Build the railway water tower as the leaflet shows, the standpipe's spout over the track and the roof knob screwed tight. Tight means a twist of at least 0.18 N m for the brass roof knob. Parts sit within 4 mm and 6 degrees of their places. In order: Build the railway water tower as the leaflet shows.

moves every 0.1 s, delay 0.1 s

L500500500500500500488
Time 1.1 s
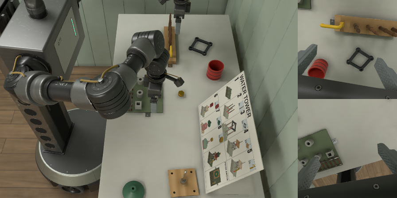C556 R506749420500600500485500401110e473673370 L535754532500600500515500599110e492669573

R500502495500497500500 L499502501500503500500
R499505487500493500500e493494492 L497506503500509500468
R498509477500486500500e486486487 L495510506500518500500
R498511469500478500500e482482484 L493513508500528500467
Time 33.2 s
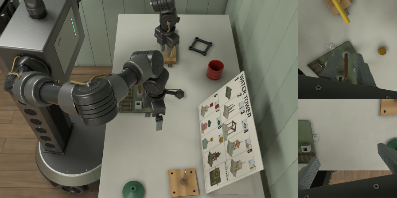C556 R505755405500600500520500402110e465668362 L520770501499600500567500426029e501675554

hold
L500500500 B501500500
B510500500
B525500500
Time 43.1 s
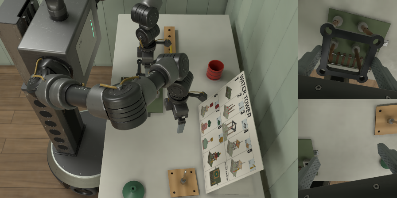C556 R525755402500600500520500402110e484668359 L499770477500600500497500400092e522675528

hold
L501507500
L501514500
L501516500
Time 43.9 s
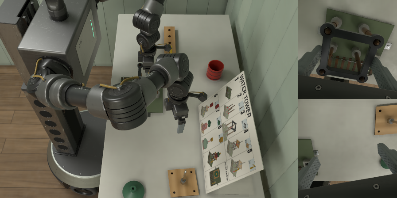C556 R525755402500600500520500402110e484668359 L499777477500600500497500400092e524681526

L500527500e504521492
L500522500
L499515500
L499507500
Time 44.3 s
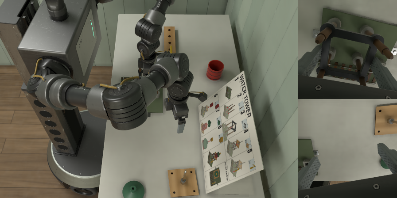C556 R525755402500600500520500402110e484668359 L499788477500600500497500400092e526690523

L500502500
hold
hold
R502504492500495500492 L500502500500499500518
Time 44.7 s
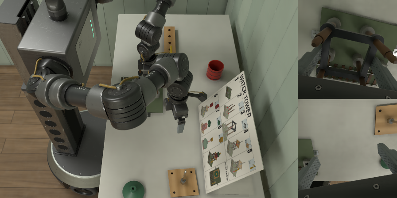C556 R524755402500600500520500402110e484668359 L499789477500600500497500400092e526691523

R504508483500489500475 L500500500
R507513471500479500500 L500492500
R508517464500470500464 L500479501
R508518461500463500500 L500463508
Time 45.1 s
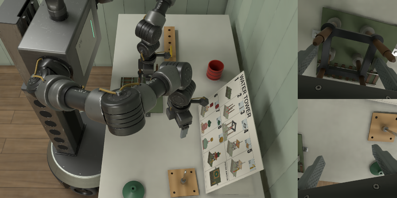C556 R526759394500600500540500409083e483670355 L499787477500600500498500400110e526691523

R508517461500459500478e493506487 L501453519
R508516464500458500500e494507488 L506457537
R508516465500457499491e495513486 L513467552
R509517464500457499500e496517485 L522482561
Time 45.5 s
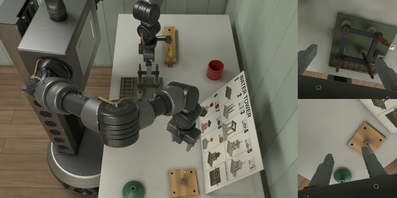C556 R529766378499600500584501446047e480673349 L501770487500600500498500400110e523677535

R509517463499458499500e497518486 L529494561
R509518461499461499500e497517488 L535501559
R508518461499465500500e498519489 L540505556501500500500
R507514468500474500500 L540506551e482510547
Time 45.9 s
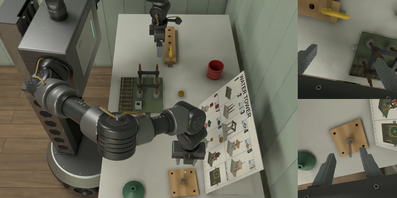C556 R533773362500600500600500500045e479680344 L514768511500600499498499400110e517676565

R505510478500484500500 L539505547e482500534
R502505490500493500500 L529503536e486497521
L519501524e491499514
R500500499 L508500512e496501507
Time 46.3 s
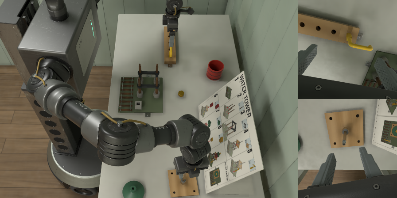C556 R535777354499600500598501520045e479684342 L527770528499600500498500400110e510678581

R500500499499500499500 L503500504e499500502
hold
hold
hold
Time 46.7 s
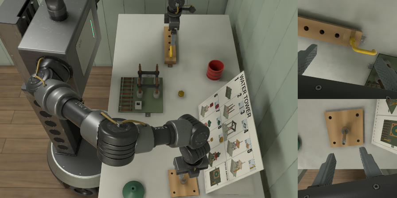C556 R535777354500600499598500520045e479684342 L529770530500600500498500400110e509678583

R499509504e502511498
R498521507501500500495e503520496
R496536510e506528497
R496542512501500500489e507528499
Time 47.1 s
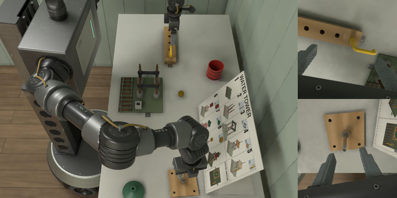C556 R534782356500600500598500520045e479688341 L529770530500600500498500400110e509678583

R497537509e507524501
R499523504e504515501
R499511501e502506501
R499505500
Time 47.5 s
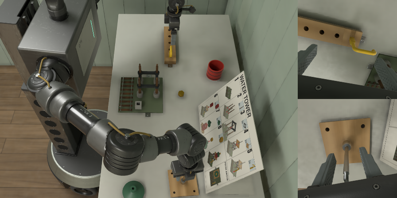C556 R533796359500600501598500520042e482697341 L529770530500600500498500400110e509678583

R500501500500500500465
hold
hold
R500500500
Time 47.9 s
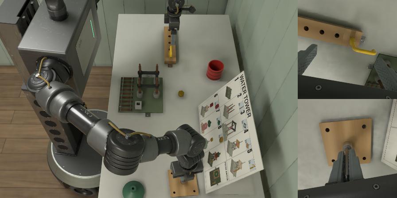C556 R533796359500600500598500520008e482698341 L529770530500600500498500400110e509678583

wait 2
R499492503
R497484509
R494475522
R489469536500501500500
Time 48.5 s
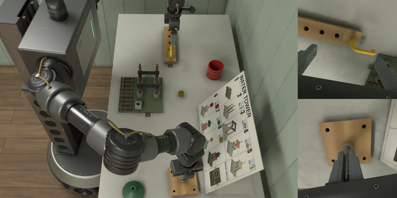C556 R533794360500600501598500520007e481696341 L529770530500600500498500400110e509678583

R486466546
R484466551500501500500
R484469554e509477519
R484470555500501501500
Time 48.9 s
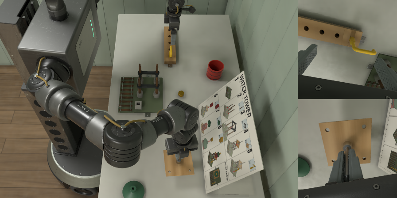C556 R528781378501600500598499519007e482689344 L529770530500600500498500400110e509678583

R483471556500502501500
R483473556e512472532
R482475557e511470536
R482475558500501500500e512474539
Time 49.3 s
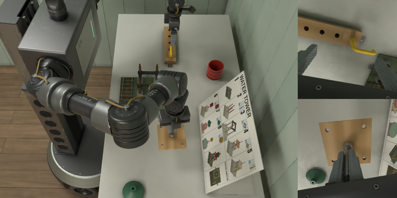C556 R521769400500600500599500517007e487679354 L529770530500600500498500400110e509678583

R482477559500502500500e513481541
R482479559501502501500e512482542
R482482559501502501500 L500500500
R482482560
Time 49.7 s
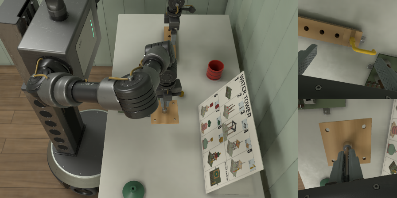C556 R514760424500600500599500515007e492669371 L529770530500600500498500400110e509678583

R481484560500501500500
R481487561500501500500
R482491561e503492555
R482494560501501500500e501494555
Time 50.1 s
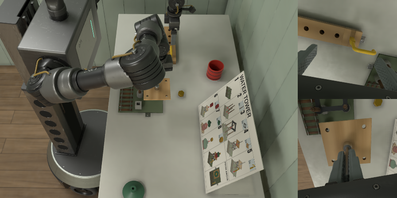C556 R507753449500600500599500513007e496664391 L529770530500600500498500400110e509678583

R482500556e501500553
R484507549500501500500e501506548
R489513534e502510535
R495513519e503510519
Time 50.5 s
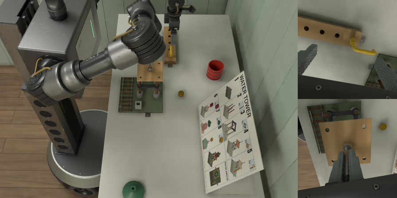C556 R500753472500600499599500511007e497664413 L529770530500600500498500400110e509678583

R498508506501500500500e502506506
Re501502501
R500500499
hold
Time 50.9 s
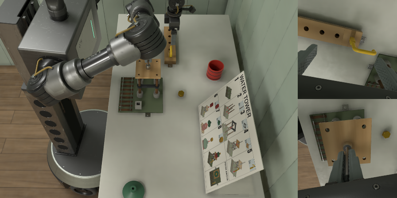C556 R499757477500600500599500511007e497667419 L529770530500600500498500400110e509678583

hold
R500503500
R500507499501500500500
R500510499
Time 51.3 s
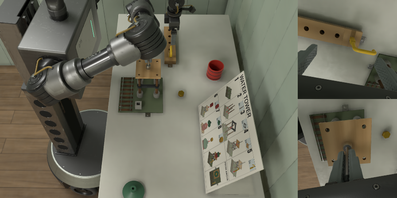C556 R499757477500600500599500511007e498667419 L529770530500600500498500400110e509678583

R500511500
R499511500
R499510500
hold
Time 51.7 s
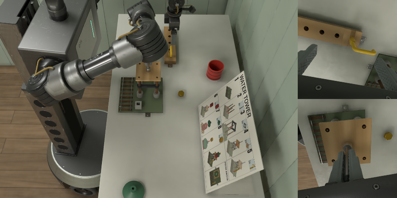C556 R499762477500600501599500511007e499671419 L529770530500600500498500400110e509678583

hold
R500501500
hold
hold
R500501500500500500518 L500501499500495500490
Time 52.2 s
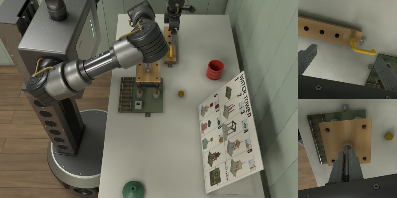C556 R499763477500600501599500511007e500671419 L529770530500600500498500400110e509678583

R500500500 L500503498500488500473
R500491499 L499505498500478500500
R500479499 L499506498500469500473
R500463500 L498507498500463500500
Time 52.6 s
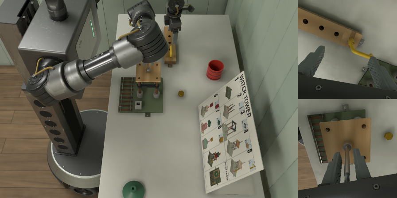C556 R499761477500600501599500511026e499671419 L529771530500600500520500402076e509679583

R499453499e483468493 L498506497500460500482e503504498
R499457492e484469487 L498506497500459500500e502503497
R499468481 L498506497500459500490e503504498
R498484461 L499507497500459500500e503505499
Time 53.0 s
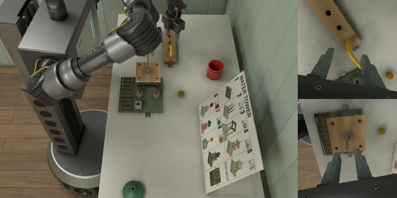C556 R499744475500600501599500511025e494659415 L528774529500600500570500428044e511681582

R497496444 L500507497500459500500
R497507435 L499506497500462500500
R496513433 L499506497500466500500
R495519434 L499505498500474500500
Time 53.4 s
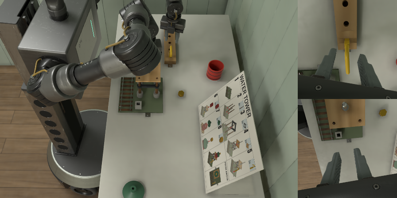C556 R497743453500600501599500511025e492657395 L528777528500600500597500476042e512684582

R495523435e491516440 L499504499500483500500
R496527436e488518444 L499502499500492500500
R496529437499500500500e482513448
R496531439e480515450
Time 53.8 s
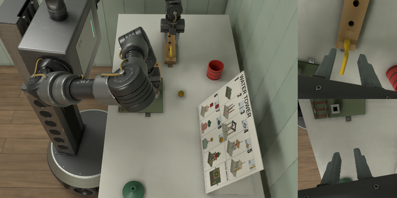C556 R495753426500600501599500511025e489664370 L528778527500600500600500498042e513686581

R496531440e480523450
R496529442e478527450
R497525446
R497518459
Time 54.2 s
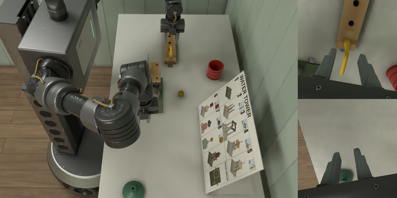C556 R494766401500600501599500511025e480673349 L528778527500600500600500497042e513686581

R498511473
R499505488
R500501497
hold
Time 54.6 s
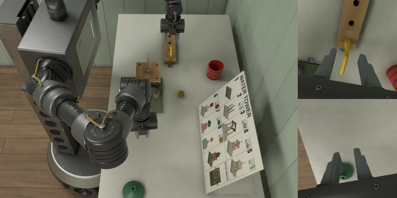C556 R493770392500600500599500511025e473679338 L527778527500600500600500497042e513686581

hold
hold
L500505494500500500497
R500500500 L500511490
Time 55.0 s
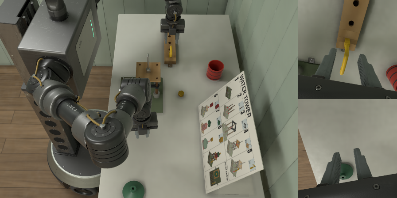C556 R493770392500600500599500511025e473679338 L528778527500600500600500497042e513686581

L500522492501499500500
L500529496501499500491e509516492
L500527499e507515494
L500519500e504511498
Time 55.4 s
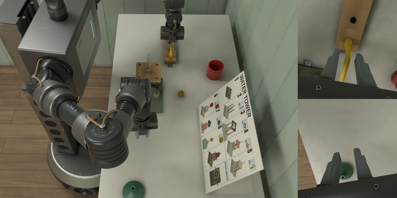C556 R493770392500600500599500511025e473679338 L528788524499600501600501498030e516691577

L500510501
L500504500499500499470
hold
L499500500500500500500
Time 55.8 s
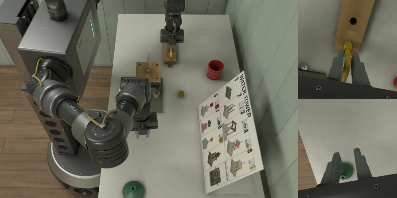C556 R493770392500600500599500511025e473679338 L528792524500600500600500498010e517694576

hold
L500498500
L500491500
L500481499
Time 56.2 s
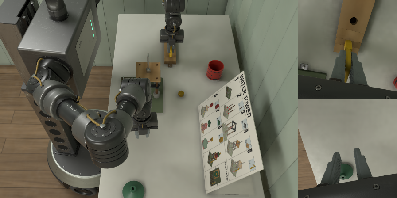C556 R493770392500600500599500511025e473679338 L528791524500600500600500498009e517694577

L501473495500502500500
L503468487500505500500
L505466471500509500500
L505464457500513501500e508471461
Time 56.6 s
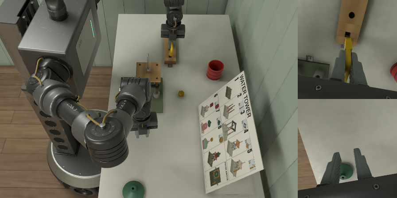C556 R493770392500600500599500511025e473679338 L528780521500600500600500493009e516687576

L502463447500518501500
L499463445500521501500
L493464445500524500500
L488464446499526501500
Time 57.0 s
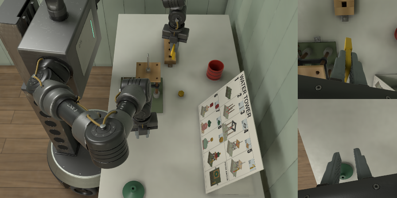C556 R493770391500600500599500511025e473679338 L529765499499600501595501468009e519676558

L482466447499527501500e494473453
L477469448499527501500e491473454
L470472448500528501500
L464477450499528501500
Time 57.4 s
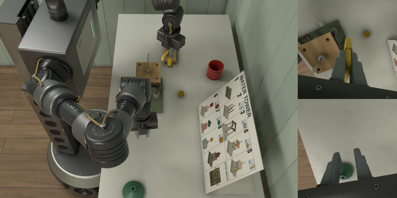C556 R493770392500600500599500511025e473679338 L520751477498600501575502434009e517665539

L458487454499528501500
L454497458499528501500
L452513465499527501500
L453529471499526501500e497512459
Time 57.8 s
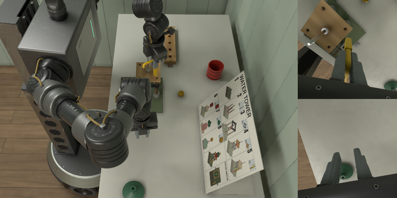C556 R493770392500600500599500511025e473679338 L503747459498600501543502410009e512659520

L460545480499524501500e503524462
L471554487498522501500e507533466
L481558493498518501500e510539472
L489554497499515501500e509538478
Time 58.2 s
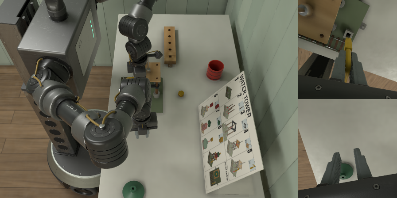C556 R493770392500600500599500511025e473679338 L487766451497600501511501401009e513668504

L495541500499510500500
L498527500499506500500
L499513500
L500504500500501500500
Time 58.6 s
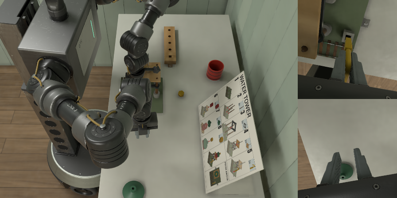C556 R493770392500600500599500511025e473679338 L485781451496600500498500400009e515681497

hold
hold
hold
L500504501500499499500
L500510502500498499500
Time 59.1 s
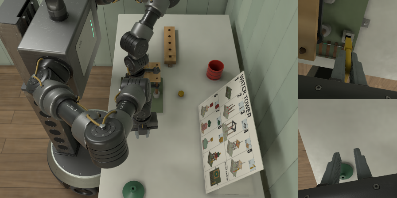C556 R493770392500600500599500511025e473679338 L485782451496600500498500400009e516681496

L500515501
L501517500
L500517501
L500514500
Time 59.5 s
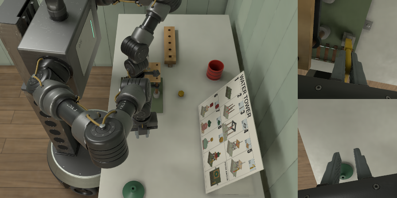C556 R493770392500600500599500511025e473679338 L485788451496600500499500400009e516686495

L500508500
L500503500
hold
hold
L500500501500500500518
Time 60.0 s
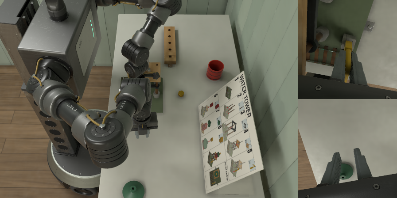C556 R493770392500600500599500511025e473679338 L485791451497600500499500400009e517689494

hold
hold
L500500500
hold
hold
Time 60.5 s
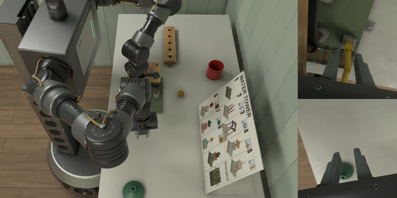C556 R493770392500600500599500511025e473679338 L485791451497600500499500400027e517689494

L500498500
L500491500
L500480500500500500504
L501464500e494469508
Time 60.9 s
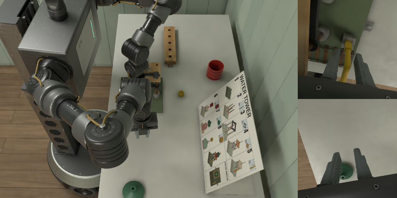C556 R493770392500600500599500511025e473679338 L486789451497600500499500400027e517688495

L502451499500500500516
L510444496
L521444492500500500514
L537453489
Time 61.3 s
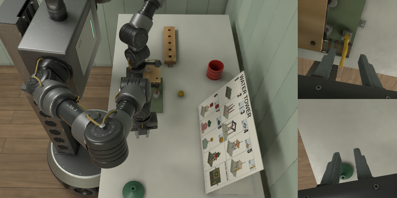C556 R493770392500600500599500511025e473679338 L488769450497600500499500400051e514674500

L549465488500500500514
L559479491e495488506
L563491497500500499513
L565500505
